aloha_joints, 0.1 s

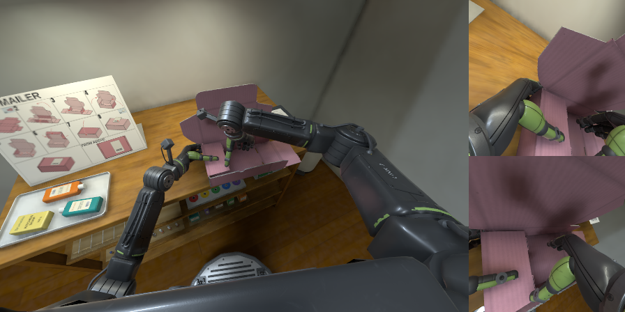R joints 70 21 -76 97 51 -104 102, 481 -56 877, -22 14 -96, 81 -53 -26, 96, tips 16 -15 121, 21 105 124, 4 110 124, -12 110 120, -28 107 100. L joints 9 13 -19 109 27 -49 80, 518 38 865, 28 -90 -34, -88 -38 27, 96, tips 18 10 124, 21 -103 125, 4 -101 125, -13 -105 122, -27 -98 105. Torso joints 397. Base. Head -7 52. Camera 98 -8 1360, 62 -7 -78, -12 -99 0
[0.155, 0.220, -0.327, 1.904, 0.474, -0.861, 1.388, 1.00, 0.018, 0.010, 0.124, 0.021, -0.103, 0.125, 0.004, -0.101, 0.125, -0.013, -0.105, 0.122, -0.027, -0.098, 0.105, 1.228, 0.363, -1.335, 1.699, 0.889, -1.814, 1.780, 1.00, 0.016, -0.015, 0.121, 0.021, 0.105, 0.124, 0.004, 0.110, 0.124, -0.012, 0.110, 0.120, -0.028, 0.107, 0.100, 0.397, 0.000, 0.000, 0.000, -0.120, 0.900]

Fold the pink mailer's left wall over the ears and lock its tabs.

[0.155, 0.219, -0.328, 1.898, 0.472, -0.858, 1.384, 0.84, 0.015, 0.006, 0.125, 0.021, -0.100, 0.126, 0.004, -0.099, 0.125, -0.013, -0.104, 0.122, -0.027, -0.095, 0.106, 1.218, 0.329, -1.357, 1.651, 0.849, -1.788, 1.778, 1.00, 0.016, -0.015, 0.121, 0.022, 0.110, 0.122, 0.004, 0.110, 0.124, -0.012, 0.110, 0.120, -0.028, 0.107, 0.100, 0.398, 0.000, 0.000, 0.000, -0.120, 0.900]
